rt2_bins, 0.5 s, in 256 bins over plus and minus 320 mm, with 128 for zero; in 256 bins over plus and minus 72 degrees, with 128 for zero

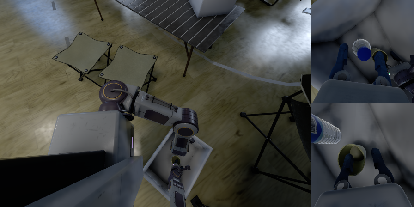R 332 -93 121, 38 25 -89, 55 -83 0, 40. L 351 46 249, 39 0 -92, 0 -100 0, 60. Base. Camera 163 56 1060, 3 36 -93, 100 -7 0

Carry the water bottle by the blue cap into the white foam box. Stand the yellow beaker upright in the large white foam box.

0 128 128 172 128 128 128 113 128 128 152 128 128 128 43 128 128 128
